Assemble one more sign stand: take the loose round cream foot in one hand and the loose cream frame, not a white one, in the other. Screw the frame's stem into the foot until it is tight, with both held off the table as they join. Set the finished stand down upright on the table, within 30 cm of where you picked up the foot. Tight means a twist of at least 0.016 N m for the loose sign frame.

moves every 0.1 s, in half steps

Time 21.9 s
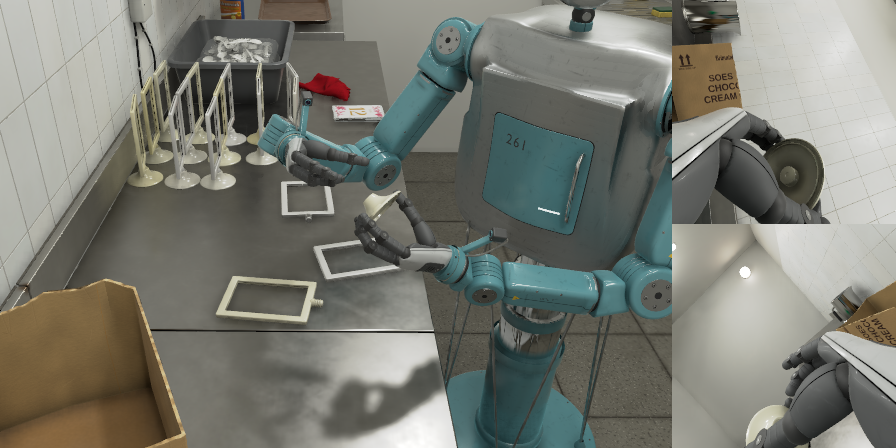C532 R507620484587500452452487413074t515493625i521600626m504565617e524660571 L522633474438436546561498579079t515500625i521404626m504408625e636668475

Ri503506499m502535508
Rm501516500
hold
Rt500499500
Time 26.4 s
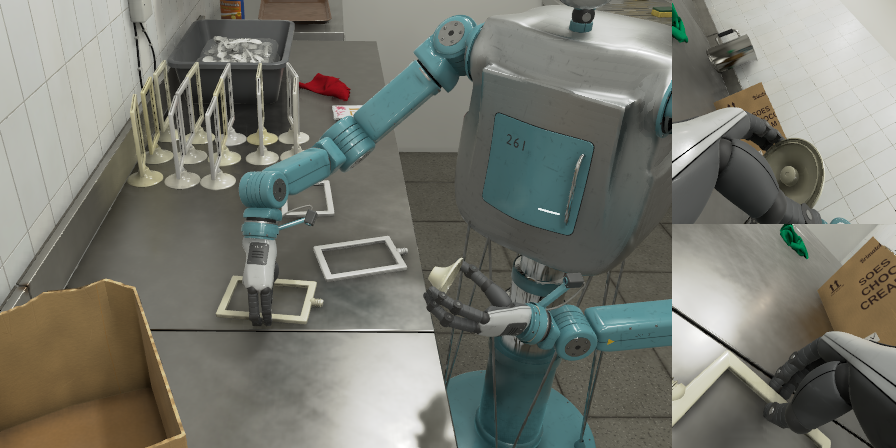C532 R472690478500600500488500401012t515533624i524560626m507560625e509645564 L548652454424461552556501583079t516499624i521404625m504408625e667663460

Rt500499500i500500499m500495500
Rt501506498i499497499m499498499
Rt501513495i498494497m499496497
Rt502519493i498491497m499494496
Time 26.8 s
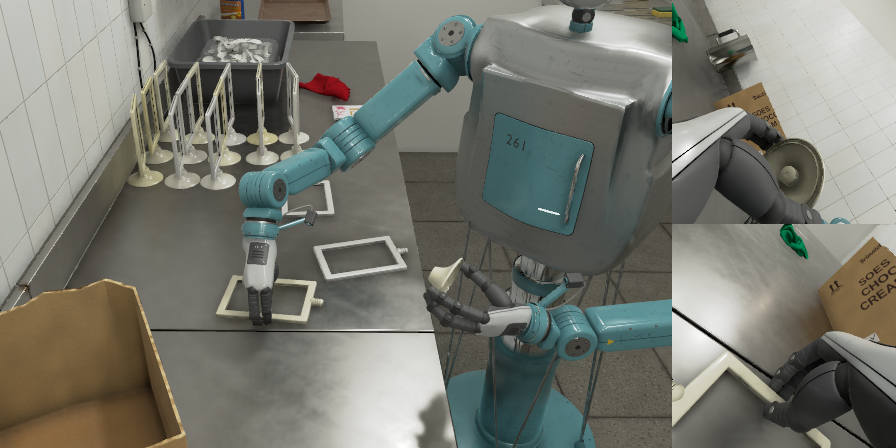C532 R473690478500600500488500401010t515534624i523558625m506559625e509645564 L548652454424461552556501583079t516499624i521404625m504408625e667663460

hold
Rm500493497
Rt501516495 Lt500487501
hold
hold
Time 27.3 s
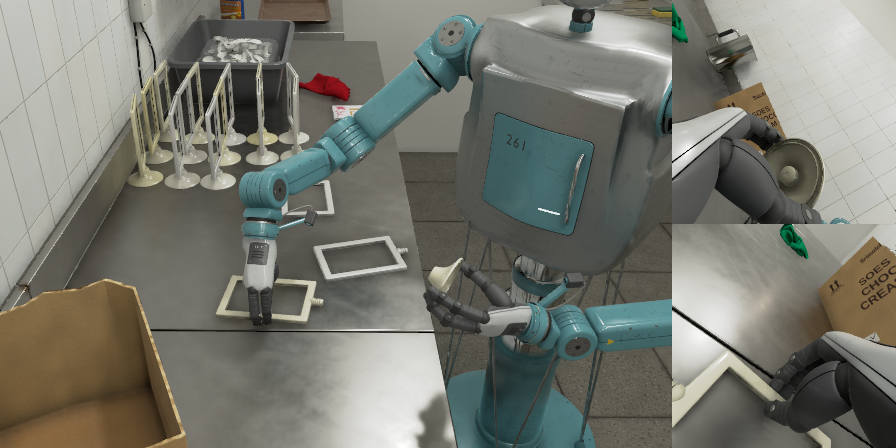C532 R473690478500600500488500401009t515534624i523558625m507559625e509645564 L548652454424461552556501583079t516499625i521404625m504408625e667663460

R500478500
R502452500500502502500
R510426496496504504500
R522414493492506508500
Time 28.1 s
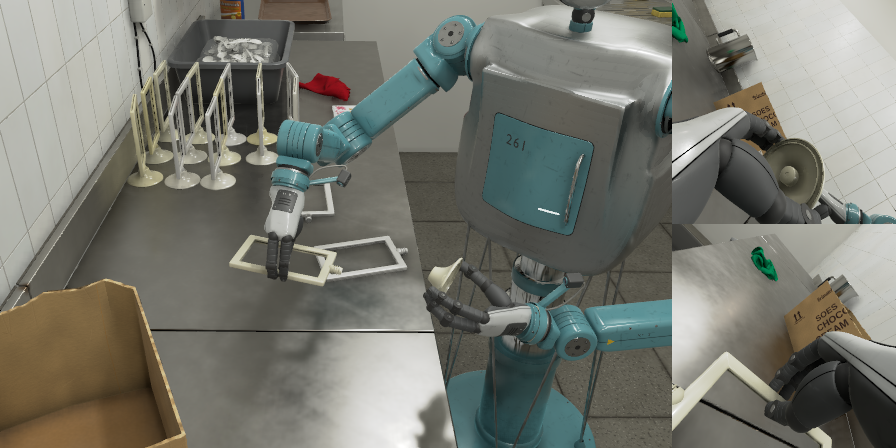C532 R482661475486598488479485403009t515534624i523558625m507559625e507645569 L548652454424461552556501583079t516499625i521404625m504408625e667663460

R565414479479518523500
R567418479477518523500
R569424479477520523500
R569432479477520523500
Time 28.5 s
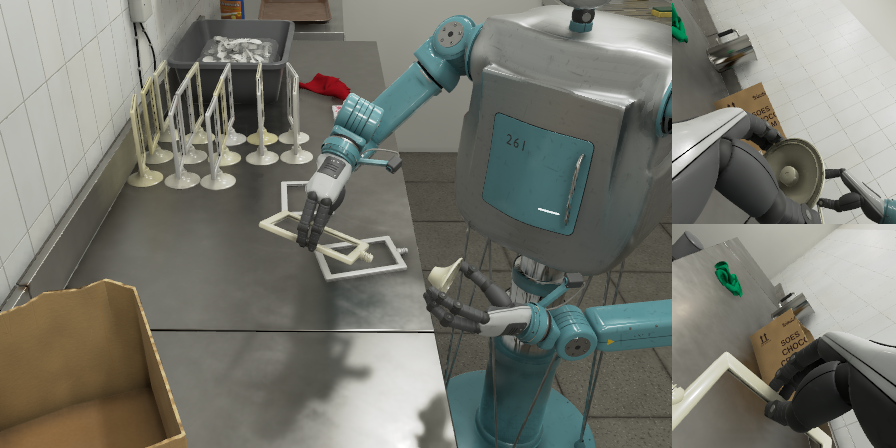C532 R494645471470593477471468410009t515534624i523558625m507559625e511648563 L548652454424461552556501583079t516499625i521404625m504408625e667663460

R567448477481516521500
R563464475485512517500
R557482472490508510500
R551496472496504506500
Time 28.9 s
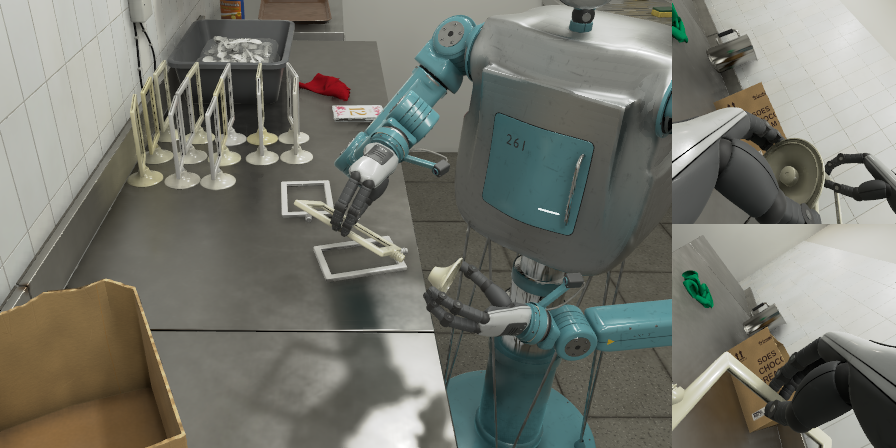C532 R509635465455583469466451419009t515534624i523558625m507559625e518651553 L548652454424461552556501583079t516499625i521404625m504408625e667663460

R541506476
R531508481
R518506489500500500500
hold
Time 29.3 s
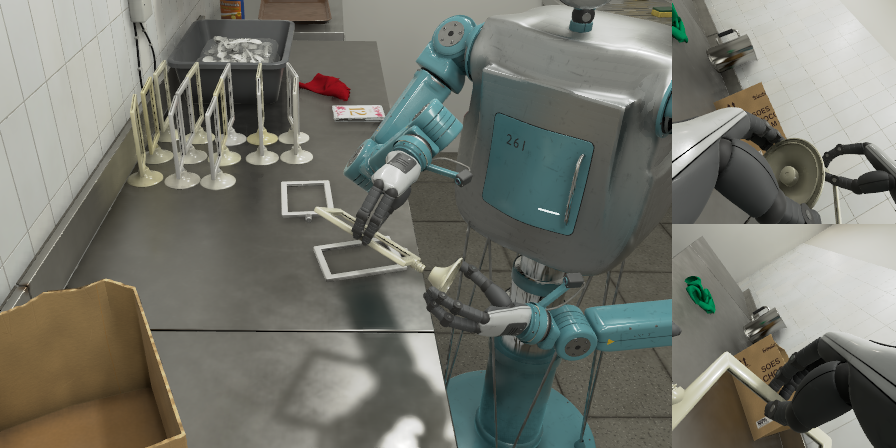C532 R516636461453583469466451420009t515534624i523558625m507559625e522652548 L548652454424461552556501583079t516499625i521404625m504408625e667663460

R500502500 Lt499487500m501503500
hold
hold
R500500500
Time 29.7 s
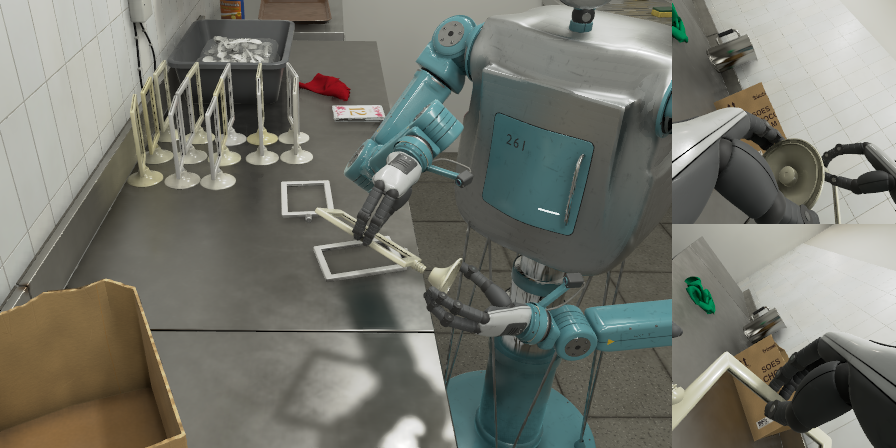C532 R516636461453583469466451420009t515534624i523558625m507559625e522652549 L548652454424461552556501583079t514499624i521404625m505408625e667663460

R502500498500500498500 Lt502488501
R506502496498500496500e496496498
R508504494498500494500e492492498
R510504492498500496500e490490498
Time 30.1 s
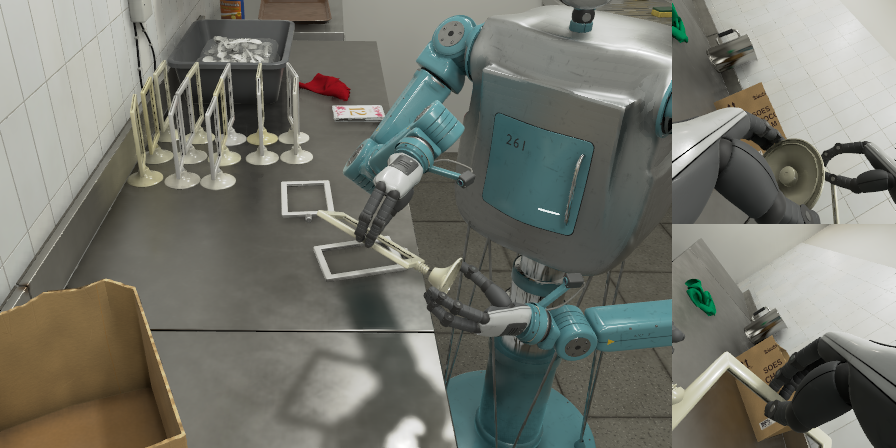C532 R517636460455584468465451420009t515534624i523558625m507559625e521651548 L548652454424461552556501583079t515499624i521404625m505408625e667663460

R510502494e494492496
R510502494
R508502496
hold
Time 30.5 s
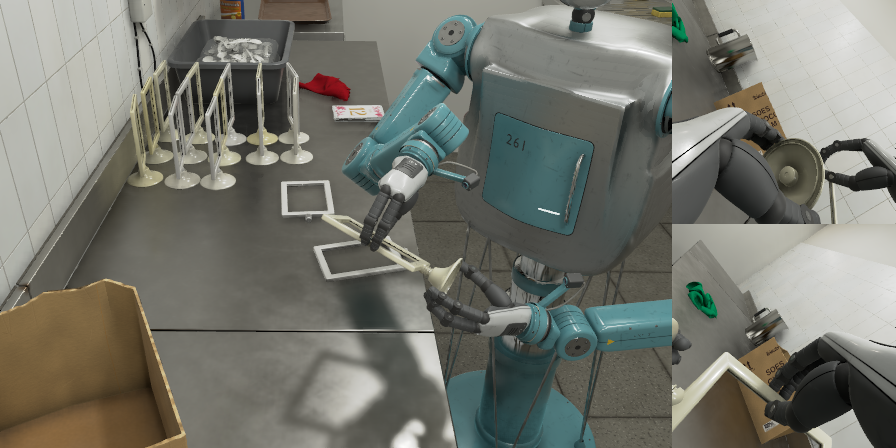C532 R518637459456584467465450421009t515534624i523558625m507559625e521650547 L548652454424461552556501583079t515499624i521404625m505408625e667663460

Rt503517494i499493498m499492497
hold
hold
L500500500478494513500
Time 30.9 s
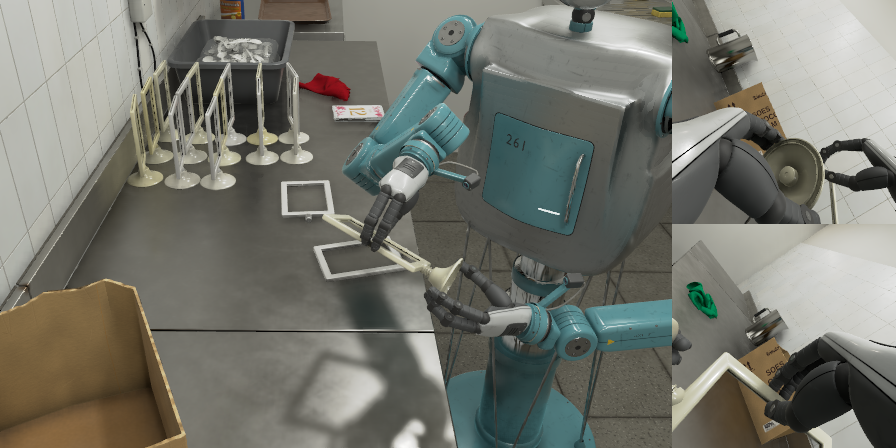C532 R519637459456584467465450421009t515534624i524558625m507559625e521650547 L548652454424461552556501583079t515500624i521404625m505408625e667663460

L500500500453486528500
L498502502432478543500
L498502502418476551500
L498500502412474554500
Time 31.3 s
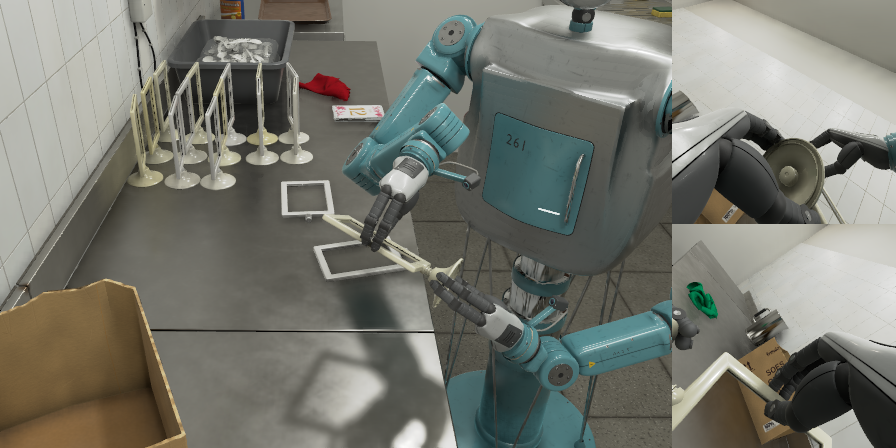C532 R519637459456584467465450421009t515534624i524558625m507559625e521650547 L548653455427467559532560573079t515500624i521404625m505408625e656665461

L498500502412474554500
L498502502412474554500t502487501m499502500
L498502500412472554500
L498500500412472554500
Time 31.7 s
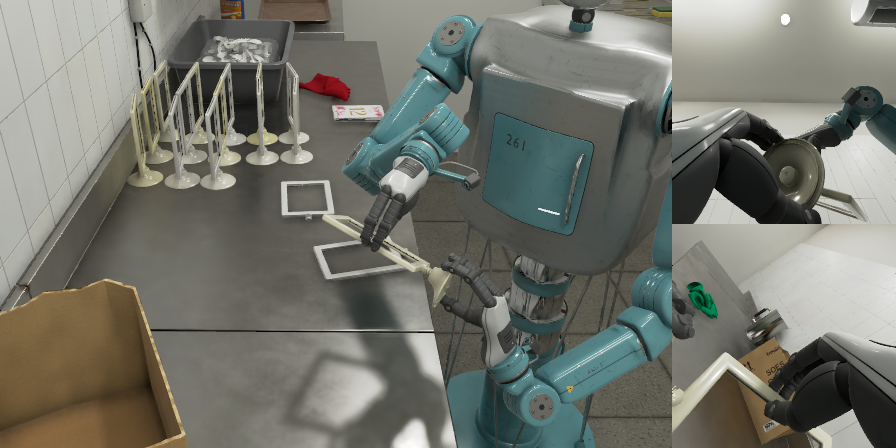C532 R519637459456584467465450421009t515534624i524558625m507559625e521650547 L548654455425478562490597523078t516499625i521404625m504408625e638661457

L498500500410474554500
R500500500 L498500498410474554500
L498500498412474554500
L500500498412474554500
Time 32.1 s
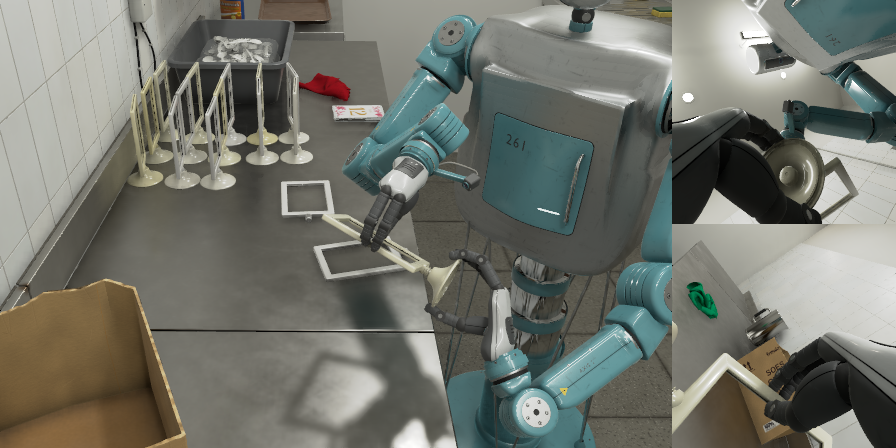C532 R519637459456584467465450421009t515534624i524558625m507559625e521650547 L547654455420487558456579456078t516499625i521404625m504408625e627653449

L500498498412474554500
L498498498412472554500
L498500498412472554500
L500500498412472554500t499487501
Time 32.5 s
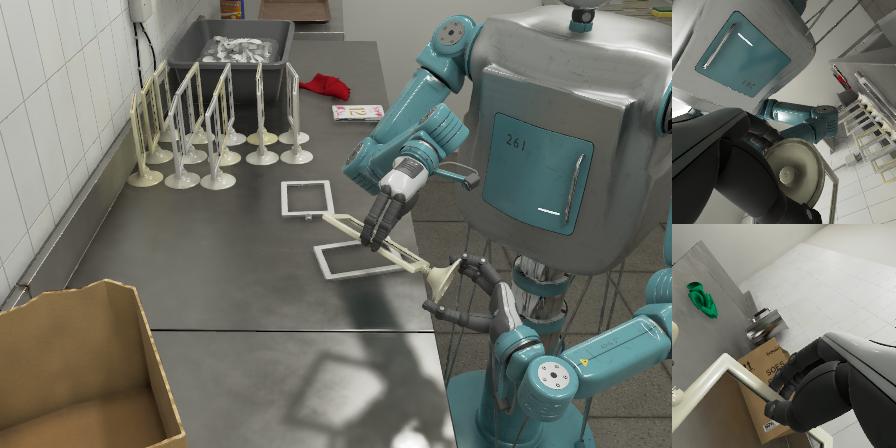C532 R519637459456584467465450421009t515534624i524558625m507559625e521650547 L547654454413490548451515414078t516499625i521404625m504408625e635649442

L500498498412474554500
L500498500412474554500
L500498500412474554500
L500498500412474554500
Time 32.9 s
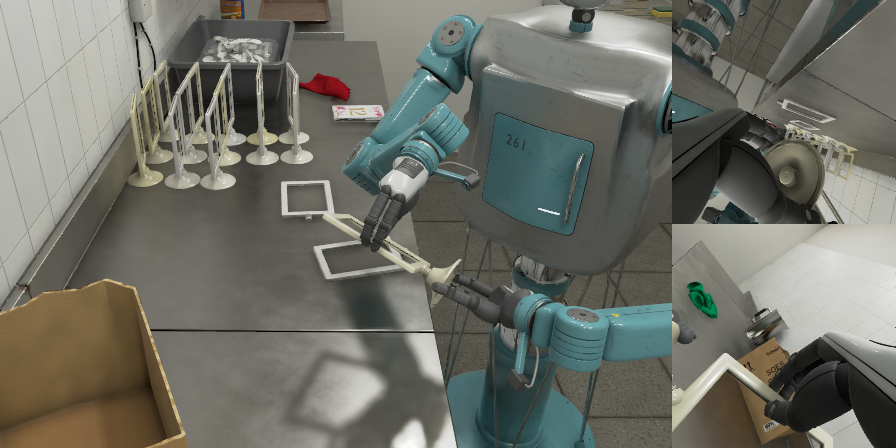C532 R519637459456584467465450421009t515534624i524558625m507559625e521650547 L546654453409483539477443421079t515500625i521404625m504408625e649649439

L500498500412474554500
L500498502412474554500
L500496502412472554500
L500496500412472554500
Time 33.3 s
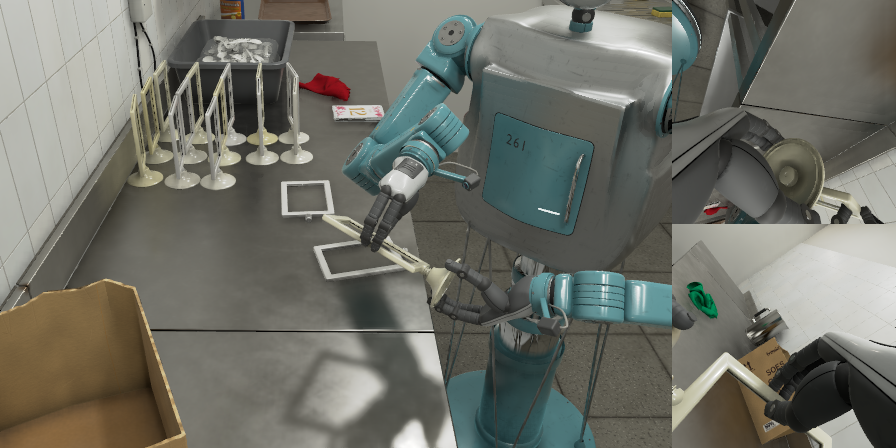C532 R519637459456584467465450421009t515534624i524558625m507559625e521650547 L546653453411472535519405474078t515499625i521404625m504408625e663651442

L500498500414474553500e542526542
L498498502414474553500
L498498502412472554500
L500498502412472554500
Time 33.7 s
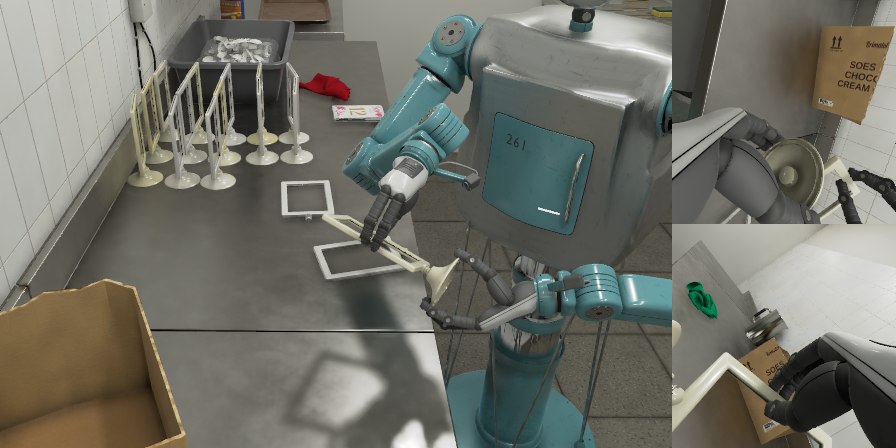C532 R519637459456584467465450421009t515534624i524558625m507559625e521650548 L547652454416463540550419531078t515499625i521404625m504408625e671657452

L500500500414472553500
L498502500414472553500
L498502502414474553500
L498500504426476547500e466506495
